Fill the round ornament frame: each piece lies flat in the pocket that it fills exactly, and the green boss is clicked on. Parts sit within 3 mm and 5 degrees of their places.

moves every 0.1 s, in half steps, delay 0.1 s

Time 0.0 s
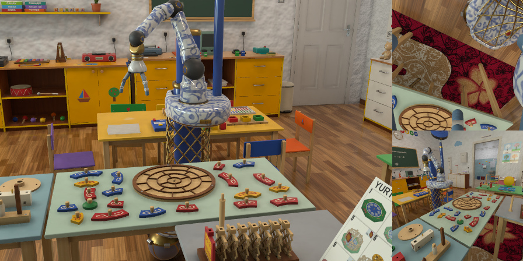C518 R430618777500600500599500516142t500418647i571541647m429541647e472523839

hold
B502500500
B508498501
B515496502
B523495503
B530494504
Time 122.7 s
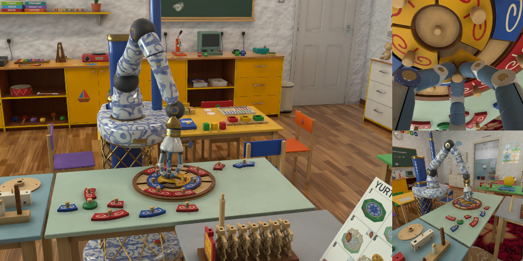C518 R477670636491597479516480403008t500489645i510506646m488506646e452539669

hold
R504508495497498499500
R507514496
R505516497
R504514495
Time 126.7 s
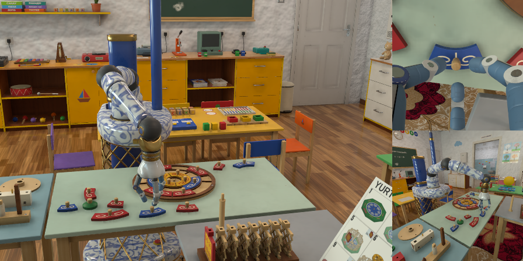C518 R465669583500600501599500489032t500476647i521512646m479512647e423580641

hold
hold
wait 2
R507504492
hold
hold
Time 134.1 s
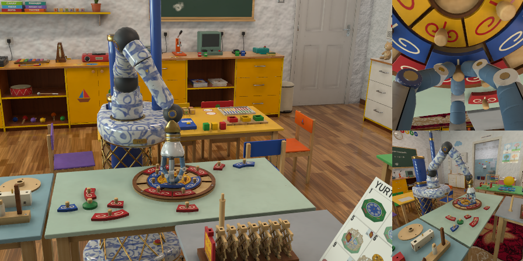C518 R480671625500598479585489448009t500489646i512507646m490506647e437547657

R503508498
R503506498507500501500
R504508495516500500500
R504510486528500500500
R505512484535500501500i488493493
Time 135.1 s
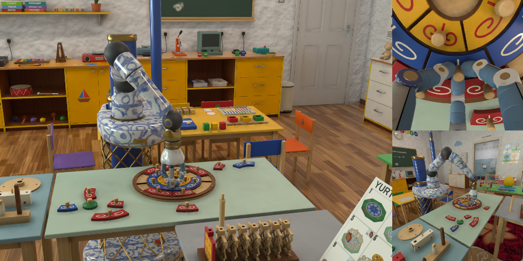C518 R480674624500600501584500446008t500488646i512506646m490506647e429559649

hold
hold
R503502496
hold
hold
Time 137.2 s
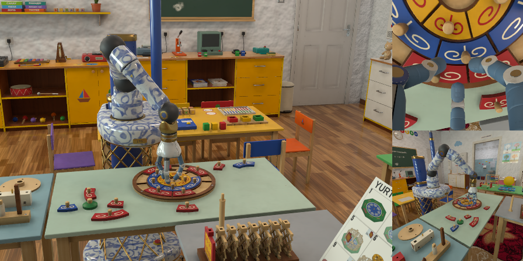C518 R474666622500600500573500432032t500476646i521512647m479512647e424553652

R411504460501580502500
R400504457501588502500
R397502455500592500500e455464530
R397502455500592500500e457470529
R396502453499592503500e462472526
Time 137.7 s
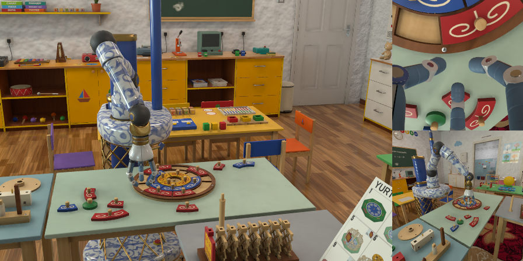C518 R447666611501600500501500400032t500476646i521512647m479512647e414550655

R397502455499592503500
R397502455500592500500
R397504455500592500500
R397504455499592503500
R396504453499592503500
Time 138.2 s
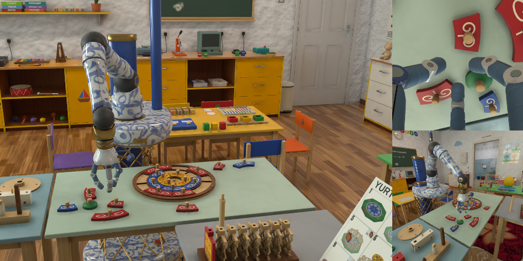C518 R416666599500600500418500442032t500476646i521512647m479512647e406551655

R394504454499592503500e467498511
R403508458499586503500
R412514462500576500500
R435514470500556500500
R458514478499538503500
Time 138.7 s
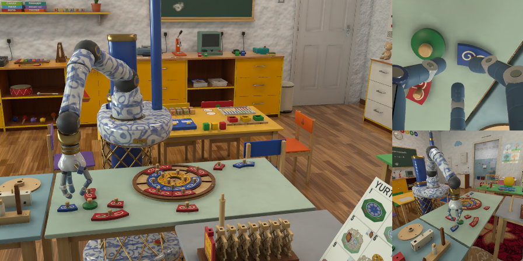C518 R392668590501600501400501507032t500476646i521512647m479512647e400560652

R481510486499520503500
R493506492
hold
hold
hold
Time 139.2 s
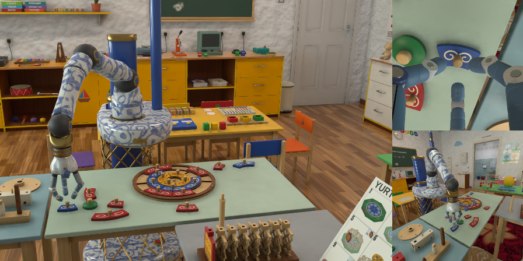C518 R391669590500600500401500512032t500476646i521512647m479512647e400562651

R503510496t500504500i496497500m504497500
R504520495
R504528495t500504500i496497500m504497500
R503530496t500504500i495498500m504498500
R500526496t500504500i495498500m504498500
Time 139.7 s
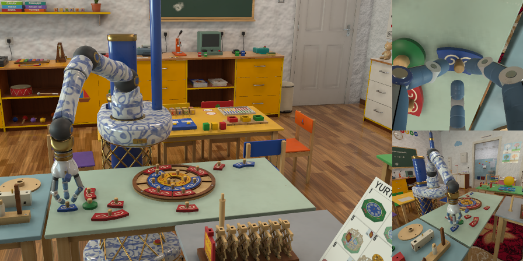C518 R391674590500600500401500512020t500481646i515509647m484509647e400564650

R500520496t500504500i495498500m504498500
R500514496t500504500i495497500m505497500
Rt500504500i495497500m505497500
R502504495t500504501i495497500m505497500
Rt500501500i498498499m502499499
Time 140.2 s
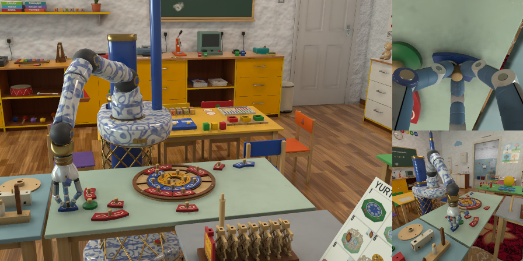C518 R391676589500600500401500512011t500486647i511506648m488507648e400566649

Rt500505497i492495495m508495495
Rt500509494i486492490m515492490
Rt500512493i483491489m517491489
hold
R500504496
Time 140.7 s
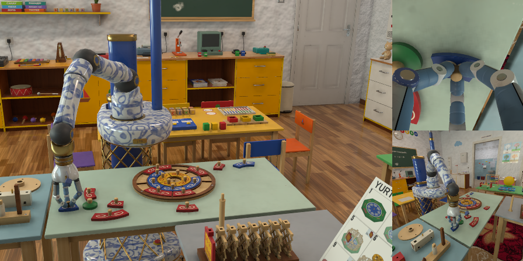C518 R391676589500600500401500512008t500487646i509505646m489506646e400566649

hold
hold
R500490496
R501474497
R511460503500496500500
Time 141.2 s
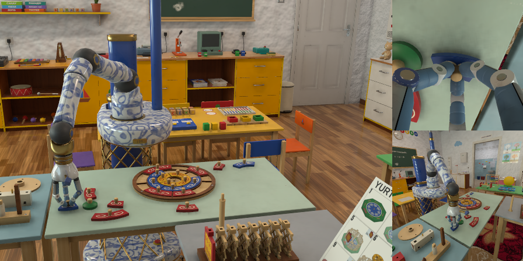C518 R391673590500600500401500512008t500487646i509505646m489506646e400564650

R525452511500488500500
R549456525500474500500e505418545
R570466539500464500500e510416550
R587484552502454499500
R601496561502448499500
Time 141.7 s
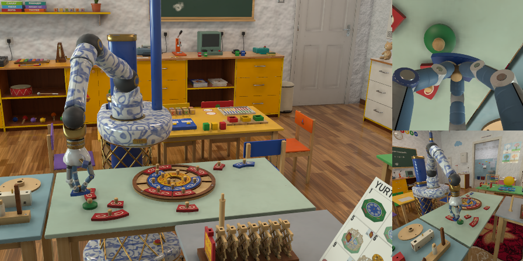C518 R405663599500600499401500486008t500487646i509505646m489506646e404550657

R604502563502446499500
R604502563502446499500
R604504563502444499500
R604504563502446499500e532454537
R604502563502446499500e534458536
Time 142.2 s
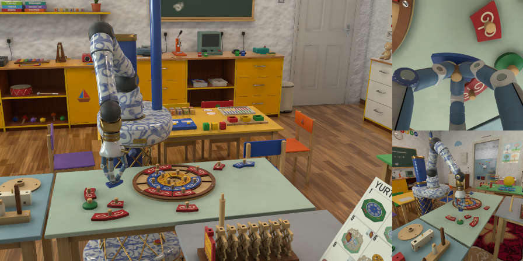C518 R436663618500600499424499435008t500487646i509505646m489506646e415541662

R603502561502446499500e539460533
R604502563502446499500e543464531
R604504563502446499500e544468530
R604504563502446499500e547472531
R604502563500446500500e549476530
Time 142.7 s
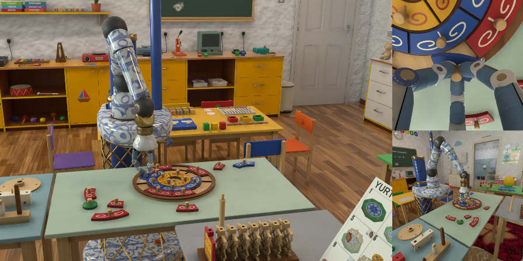C518 R463663636500600500466500406008t500487646i509505646m489506646e428537664

R604502563500446500500
R602502562502446499500
R603502561504446495500
R600504559505448493500
R586506550508456489500
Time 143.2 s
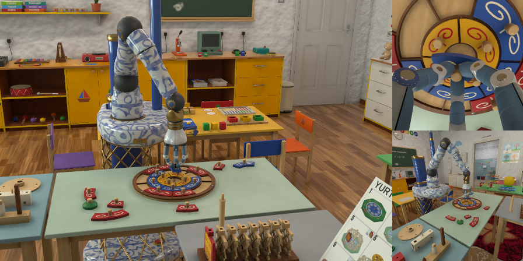C518 R488663652502600501511501401008t500487646i509505646m489506646e441538665

R571510540510464485500
R545520523511478482500
R525530511511488482500e478516480
R511532503510496485500e477514483
R503526498509500491500
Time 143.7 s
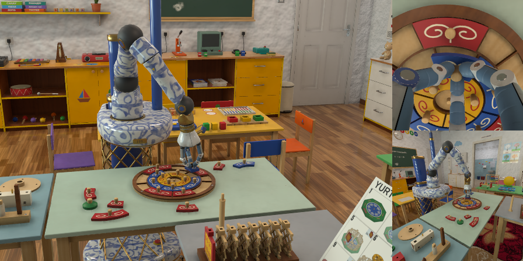C518 R498669659515598512530507405008t500487646i509505646m489506646e439546658

R503516496504500495500
hold
hold
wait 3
R505504497
hold
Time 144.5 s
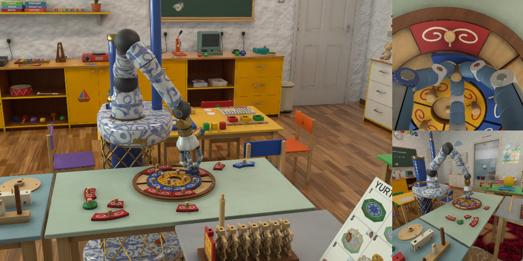C518 R499670659517598513530507405008t500487646i509505646m489506646e438548656

hold
hold
R501506497498500501500
R499510498
R502514499498500501500
R502516499
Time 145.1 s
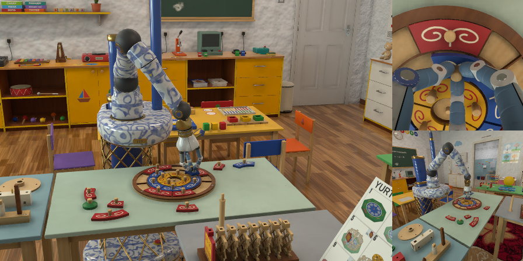C518 R498672659516598512530506405008t500487646i509505646m489506646e439548656

R500512496t500512494i484493490m515491490
R499508494499500503500
R502506495495500507500
R505508497491500512500
R507510501484500520500
